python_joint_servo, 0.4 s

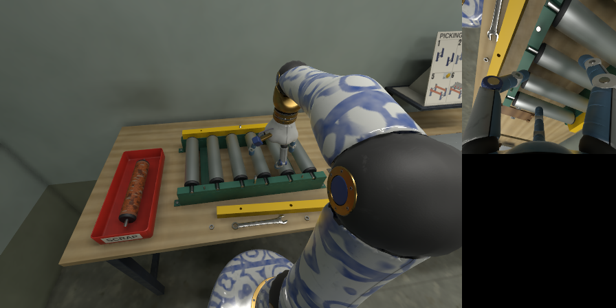R joints -17 -1 -26 104 -1 77 -6, 407 -56 134, -1 0 -100, 100 -4 -1, 104, tips 0 -27 147, 66 38 147, -66 39 147. Torso joints 348. Base. Camera 21 139 555, 71 -10 -70, -14 -99 0
arm.servo_j([-0.298, -0.018, -0.452, 1.822, -0.009, 1.347, -0.110])
arm.gripper.move(0.104)
arm.move_thumb(0.000, -0.027, 0.147)
arm.move_index(0.066, 0.038, 0.147)
arm.move_middle(-0.066, 0.039, 0.147)
torso.move(0.348)
base.move(0.000, 0.000, 0.000)

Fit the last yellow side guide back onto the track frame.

arm.servo_j([-0.248, -0.305, -0.449, 2.074, -0.133, 1.355, -0.091])
arm.gripper.move(0.103)
arm.move_middle(-0.066, 0.039, 0.146)
